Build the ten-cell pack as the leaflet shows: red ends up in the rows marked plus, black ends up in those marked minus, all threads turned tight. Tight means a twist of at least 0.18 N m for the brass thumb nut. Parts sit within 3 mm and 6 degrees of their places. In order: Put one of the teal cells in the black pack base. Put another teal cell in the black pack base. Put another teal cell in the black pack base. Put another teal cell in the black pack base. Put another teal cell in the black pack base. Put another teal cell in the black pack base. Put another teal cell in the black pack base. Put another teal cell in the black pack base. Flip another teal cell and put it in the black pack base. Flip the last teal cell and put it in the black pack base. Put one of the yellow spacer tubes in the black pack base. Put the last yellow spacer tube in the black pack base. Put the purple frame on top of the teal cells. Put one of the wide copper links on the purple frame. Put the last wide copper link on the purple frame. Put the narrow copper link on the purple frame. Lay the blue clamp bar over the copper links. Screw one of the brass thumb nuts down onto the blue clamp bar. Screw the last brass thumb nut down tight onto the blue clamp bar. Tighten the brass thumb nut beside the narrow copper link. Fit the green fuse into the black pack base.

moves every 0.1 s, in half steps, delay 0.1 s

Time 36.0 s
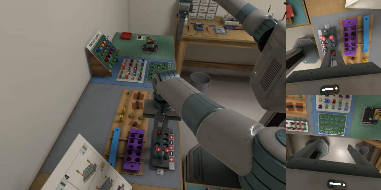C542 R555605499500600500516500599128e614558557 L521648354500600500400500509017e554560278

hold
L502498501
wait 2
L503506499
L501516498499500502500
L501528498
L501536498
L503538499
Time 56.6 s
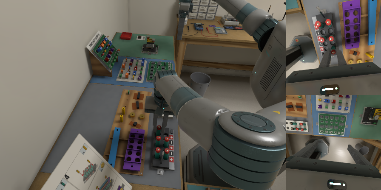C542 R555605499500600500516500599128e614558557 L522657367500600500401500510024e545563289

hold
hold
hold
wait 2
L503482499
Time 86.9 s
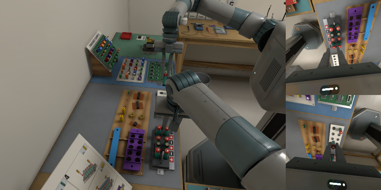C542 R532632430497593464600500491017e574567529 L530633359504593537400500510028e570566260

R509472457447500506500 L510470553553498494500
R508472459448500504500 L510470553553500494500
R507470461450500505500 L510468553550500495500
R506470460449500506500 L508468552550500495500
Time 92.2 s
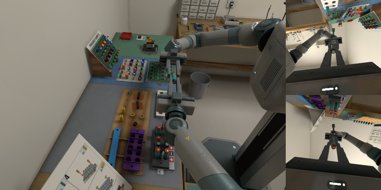C542 R536612404490500400600500490028e595628537 L536611399510500600400500510017e572602259

R505510512519500499500 L498504487481500501500
R507514517530498498500 L493506480471500503500
R507520524540498497500 L491508475461500504500
R507522529546500495500 L488510468456500506500
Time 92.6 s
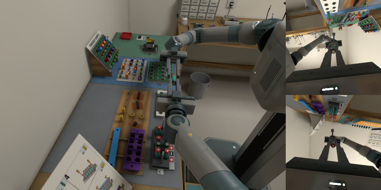C542 R537614406491511401600500491028e593622539 L535612397510510599400500510017e572597258

R507526533550500495500 L487512466452500506500
R506526535550500495500 L486512463452500506500e493406505
R505526537552500496500 L484512462450500505500
R505524537552502496500 L484512462450498505500
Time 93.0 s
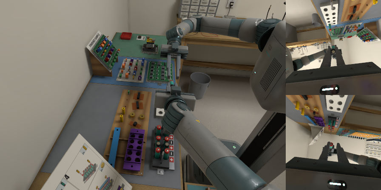C542 R537618412492541409600500491028e589599544 L533614391509539592401500510017e571579257

R507524538553502494500 L485512460450498505500
R507524538553500494500 L485512460452498506500
R509524539553500494500e469408477 L486510458452500506500e488456514
R506522540552500496500e468412471 L486510458450500505500e479428534
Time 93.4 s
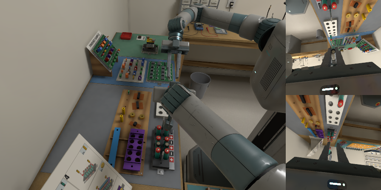C542 R538622417493563422600500491028e586587543 L530616385508560580400500509017e570570259

R507522542550500495500e468416467 L484510457450500505500e479420539
R508520541550500495500e468422462 L484506457449500506500
R509520543551500494500e464428453 L485506456449500506500
R509518541553500494500 L485506456449500506500
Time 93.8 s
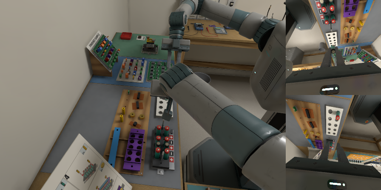C542 R539626423495582443600500491028e582573539 L528618378506579560400500510017e568558264

R507518542552500496500 L484506453450500505500
R507516542552500496500 L484506453452500506500
R509516543552500496500 L486504454452500506500
R508514545552500496500 L485502456452500506500e475438564
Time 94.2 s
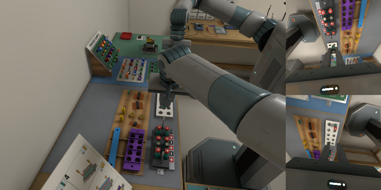C542 R540629430497595468600500491028e576562530 L525620370504593536400500510017e564548271

R508524541548500496500 L485506456452500506500
R508544536543500496500 L487516457452500506500
R505566528531500497500 L490534463459500505500
R504578518519500499500e471524466 L494556477473500504500
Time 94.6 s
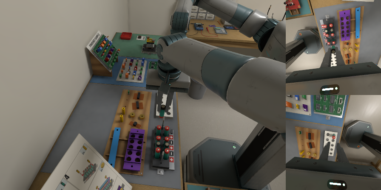C542 R541634436499600494600500491028e571555521 L522622363501599510400500510017e561538281

R504580509e480532482 L498574487
R504570502e483536489 L502582496e468556505
R504552500 L503584499
R503528499500500500500 L502584501
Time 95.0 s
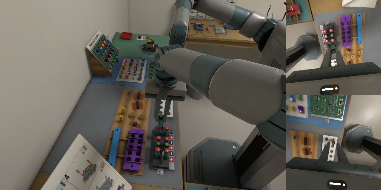C542 R541648438500600500600500491028e566560516 L521635361500600502400500510017e555543285

L502578501
L504568502
L504548502
L504528500
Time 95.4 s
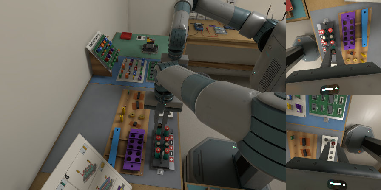C542 R541650438500600500600500491028e566561516 L521647361500600502400500510017e552550286

L502510501
hold
hold
hold
R501516503 L504506502498500499500
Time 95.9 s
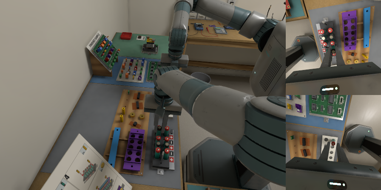C542 R541650438500600500600500491028e566561516 L521649361500600502400500510017e551551286

R501532503 L504516502
R503546504 L502528501
R502546501 L502534501
R503534499 L502536501e488540498
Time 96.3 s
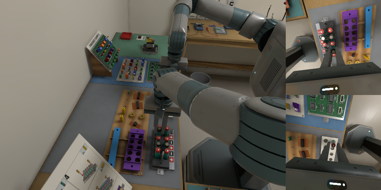C542 R541656438500600500600500491028e565565516 L521653361501600501400500510017e550552287

L504532500e488544496
L502522501
hold
hold
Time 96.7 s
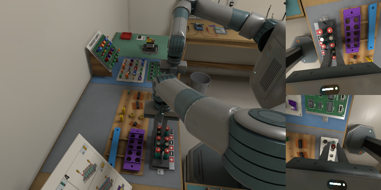C542 R541658438500600500600500491028e565567516 L522657361501600501400501510017e549557286

hold
hold
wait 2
R502498501500500500480 L502502501500500500510
L502502501500500500507
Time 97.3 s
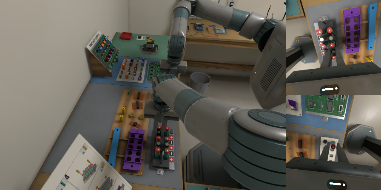C542 R541658438500600500600500491023e565567516 L521657361501600501400501510017e548558286

hold
hold
hold
hold
hold
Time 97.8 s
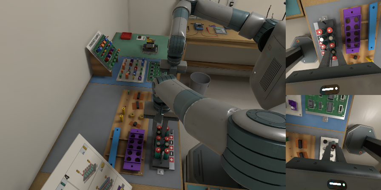C542 R541658438500600500600500491017e565567516 L521657361501600501400501510024e548558286

R502480501 L502480501500500500504
R502460501 L502460501
R502430501 L502430501
R503408499497502501500 L505412503502500501500
R502394492490502501500e525446518 L508402511513500500500e529466475
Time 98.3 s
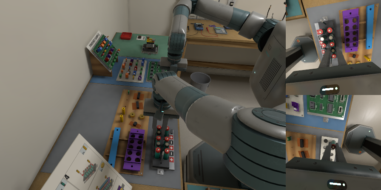C542 R541653438500600500600500491017e565564516 L521653361501600501400501510024e550556285

R501394482478500502500e533458531 L512408520526500498500e537480461
R499416472466500504500 L513428530536500497500
R497444464457500504500 L515450535544500494500
R496466461452500506500 L516466538548500494500
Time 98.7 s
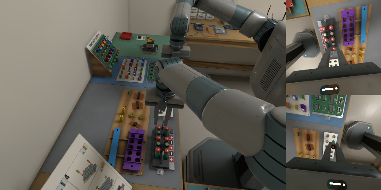C542 R541637435499600491600500490017e570556521 L523638363501599512400500510028e555552280

R495474459450500505500 L518472539550500495500
R495474459449500506500 L518472539550500495500
R495472459449500506500 L519472537550500495500
R497472460447500506500 L518470539550500495500
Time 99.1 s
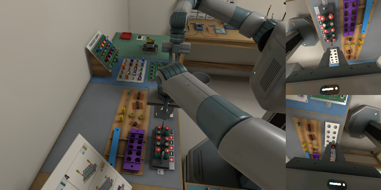C542 R540632429496593465600500490017e576564531 L525633370504592538400500510028e562559269

R497472460447500506500 L518470539550500495500
R496472461448500504500 L519470537550500495500
R496470461449500506500e531572535 L517468536551500494500e530552466
R496470461449500506500 L518468535551500494500
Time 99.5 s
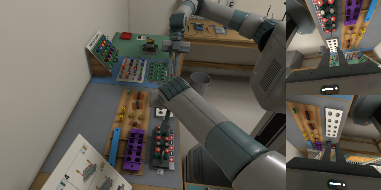C542 R539628422494579439600500490017e582575539 L527629376506578562401500510028e568568262

R496468461449500506500 L518466535550500495500
R497468464447500506500 L518466535550500495500
R496468466447500506500 L516466534550498495500
R496468466447500506500 L517466532550498495500
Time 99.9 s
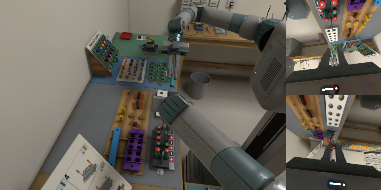C542 R538623416492559420600500491017e586587543 L530624381508558581401500510028e573576257

R497466464448500504500 L516464529550500495500
R497466467448500504500 L516464529552500496500
R497466467448502504500 L514464528550500495500
R497468471450502505500 L515466526548500494500
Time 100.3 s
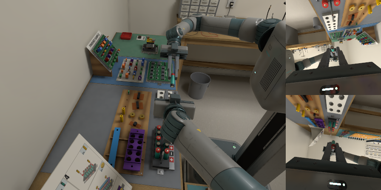C542 R537617409491530405600500491017e591608543 L533617387510529595401500510028e576589254

R498468474454502505500 L514468524546500495500
R497474480463500505500 L513474518538500498500
R499480486470500504500 L509480514529498497500e499538506
R500486491 L507486508e496520507
